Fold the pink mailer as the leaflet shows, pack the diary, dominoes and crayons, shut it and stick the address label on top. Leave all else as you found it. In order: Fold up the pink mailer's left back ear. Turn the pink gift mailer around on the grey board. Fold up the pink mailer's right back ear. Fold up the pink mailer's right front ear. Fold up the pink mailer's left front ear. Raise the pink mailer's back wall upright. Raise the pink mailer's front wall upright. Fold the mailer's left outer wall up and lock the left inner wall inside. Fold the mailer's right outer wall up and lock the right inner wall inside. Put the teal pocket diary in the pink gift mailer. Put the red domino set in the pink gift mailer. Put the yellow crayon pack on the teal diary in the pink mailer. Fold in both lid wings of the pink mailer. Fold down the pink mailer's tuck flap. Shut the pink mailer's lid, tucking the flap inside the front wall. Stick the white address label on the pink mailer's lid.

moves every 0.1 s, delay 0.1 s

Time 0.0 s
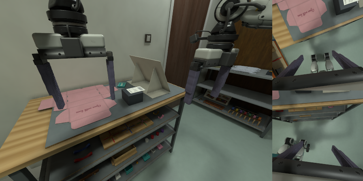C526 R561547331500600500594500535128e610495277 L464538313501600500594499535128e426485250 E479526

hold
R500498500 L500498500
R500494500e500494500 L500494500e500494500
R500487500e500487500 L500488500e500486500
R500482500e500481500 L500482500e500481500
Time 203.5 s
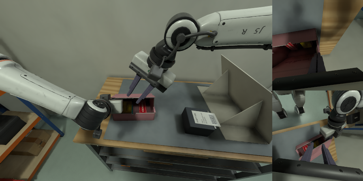C542 R496572321461591515421459545036e593503287 L469597341498564577400499498002e409511292 E500542

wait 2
R500500501
hold
R501506502
R502514505500499501500
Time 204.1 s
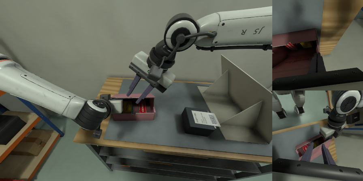C542 R496572321461591515421459545036e593504287 L469597341498564577400499498002e409511292 E500542

R502514505
R501508501 L500500500500500499514
R500503499
R500502499
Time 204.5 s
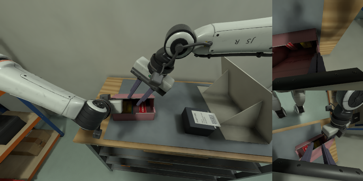C542 R497577322460590515421458544036e594506288 L469597341499564577400500498002e409511292 E500542

hold
hold
L501497493
L502494483
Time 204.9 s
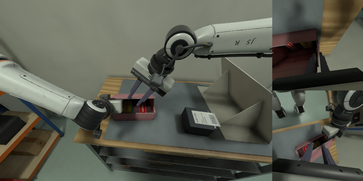C542 R497577322460590515421458544036e594506288 L469597340499564577400500498016e409511292 E500542

L502492479500499500500e505492499
L501493482
L498495489
L494497495
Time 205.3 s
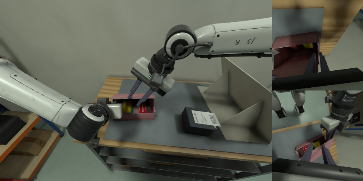C542 R497577322460590515421458544036e594506288 L470594332498564577400500498016e410508291 E500542

L482500500
L470502504499500500518
L471500510491501498500e451505471
L482495517479503495500e451504465
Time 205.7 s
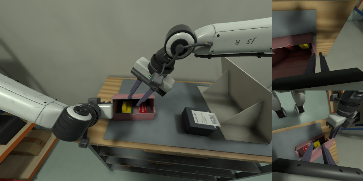C542 R497577322460590515421458544036e594506288 L461594333498566575400500498016e402508287 E500542

R500502499 L492490521473504493500e465507473
R500505497 L497486522472504492500e480511487
R500508495 L498487520472504492500e495515502
R500509494 L501488521473505491500e509512514
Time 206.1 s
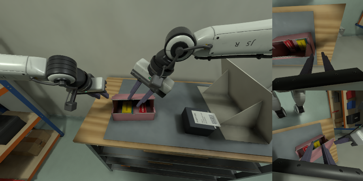C542 R497578321460590515421458544036e594507288 L457589342510589545401511500034e386512276 E500542

R500509494501500500500 L505490523475505491500
R500510494 L518494528484505490500
R501510494 L531499534494503489500
R501510494 L537503538500502489500
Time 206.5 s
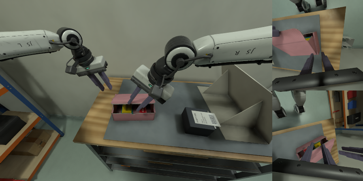C542 R497582319460590516421457544036e595507288 L462586353526595515403526502034e394517285 E500542

R500510495e498498500 L540505539501501489500
R500511495500500499500e496498501 L544509533501501491500
R500511495 L547514524502501492500
R500511495501500500500 L549518515502501493500
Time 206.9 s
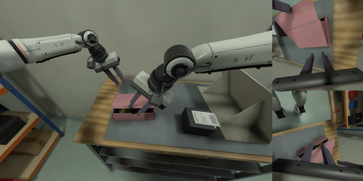C542 R497587316460590516421457544036e594507288 L480589368541590514409540504034e409524295 E500542

R500511495 L549521509501500495500
R500511495 L539523505501500497500
R501511496 L523526502
R500511496 L510531501
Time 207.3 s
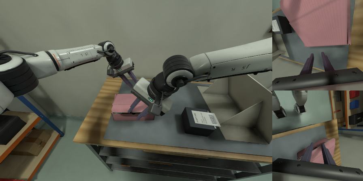C542 R497591314460590517421457543036e594508289 L498598371547587514412546505034e423532301 E500542

R500511496 L505536500
R500511497501500500500 L503531497
R500511497 L501521495
R500511497 L499510496
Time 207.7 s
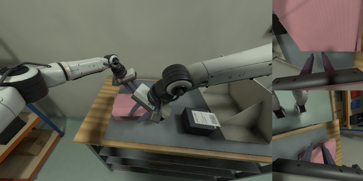C542 R497596313460590518421456543036e594510290 L501611371547587515412546505034e425539301 E500542

R500511497 L499504497
R500508498 L500500498
hold
L500500500
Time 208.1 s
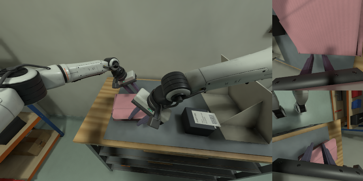C542 R497600312460590518421456543036e593511291 L500613369547587515412546505034e424540301 E500542

hold
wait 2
R500502508506500500500
R501503514512500500500e495494500 L500500501
R501502513513500500500e494497501
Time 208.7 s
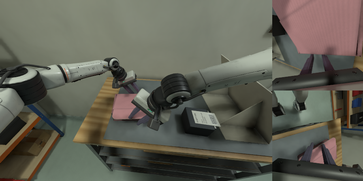C542 R497600314460589523421454541037e593511291 L500613369547587515412546505034e424540301 E500542

R500500512513500499500
R500501515513500500500
R500500519514500500507
R501499524514501500500 L503501493499501500500
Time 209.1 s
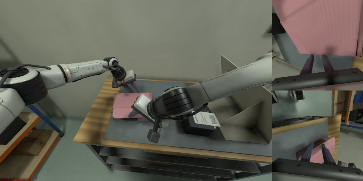C542 R497601316459583538421447531038e592512292 L500613372546587517411546505034e424540301 E500542

R501498527513501500500
R501498528510501499500 L504502490
R501501522506501499500
R501505515501501498500e499508503
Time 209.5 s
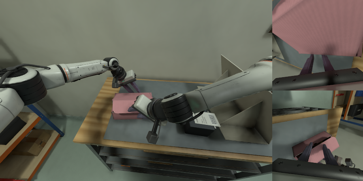C542 R496600324459576550422442523046e592516293 L500613371546587517412546505034e424540301 E500542

R502509509496502496500e496506504
R502509504491503495500e489495503
R502508501487504494500
R502507500486504493500
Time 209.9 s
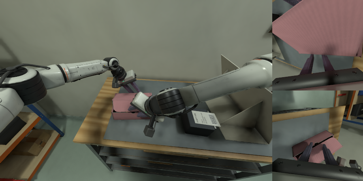C542 R496603326463582544420448530044e590517294 L500612371547587516412546505034e424540301 E500542

R501506500486503493500
R501506499487503493500
R501506498488502494500
R500508497489501497500
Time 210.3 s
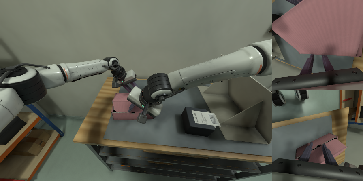C542 R497605325473592528417463541044e584513296 L500612370547587516412546505034e424540301 E500542

R500508497491501499500
R501510498493501499500
R501511499495501499500
hold
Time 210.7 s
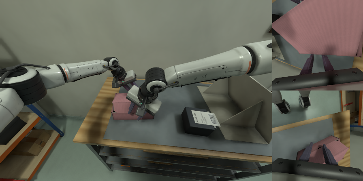C542 R496607323474595517416469545044e582516297 L500612370547587516412546505034e424540301 E500542

R501504501
R501499496
R502493492500501499460e498491498 L501501498
R506477499499501497460e499482495 L501493500
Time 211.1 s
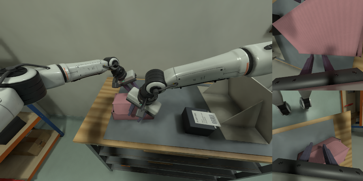C542 R497608321475595516416470546044e582517297 L500612370547587516412546505034e424540301 E500542

R509461511498501494460e498479494 L498483503
R506457520497502493500 L486468503
R502465524496502493476 L471460500
R499484532495501492500 L459462495500500501500
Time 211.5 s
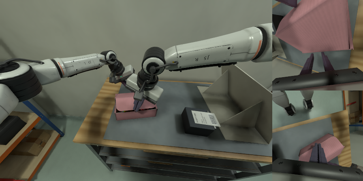C542 R499593326483598513415479548000e581510295 L496603371547587515412546505034e422536301 E500542

R498500537494501493500 L452472490499499503500
R499506526496501496500 L447480487499499504500e462481483
L445484486499500505500
L444484484499500505500
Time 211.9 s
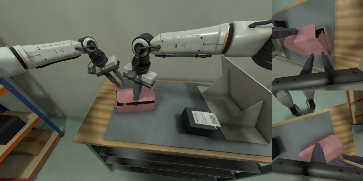C542 R499592338491599506414489550000e570512298 L475591366542589516409542504034e407527294 E500542

L448486485499499505500
L467492491
L489498497
hold
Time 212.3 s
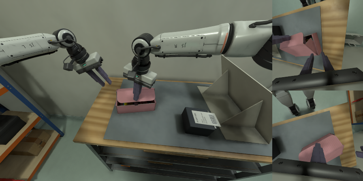C542 R499592338491599507414489550000e570512299 L458586361538591516407538503034e394523287 E500542

hold
hold
hold
R501493495 L518502513505498498518
R501486490500501500540 L536504525509496497500
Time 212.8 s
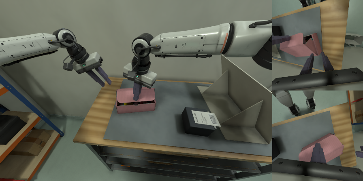C542 R499592338491599507414489550000e570512298 L458586361538591515407537503034e394523287 E500542

R501487491500505501540 L544505527510496496500
R500491495499510502540 L543507526509497495500
R499494496499512502540 L543513523506499493500
R499494497499513503540 L543517519503501492500
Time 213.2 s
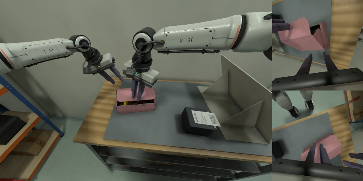C542 R499587335490599507419488557029e572508297 L474588372541586529409542504052e402526292 E500542

R500494497499513503540 L543519517502502492500
R501494496499513503540 L541521517502502492500
R500495497499513503534 L531527519501502495500
R500495497499513502500 L517534520
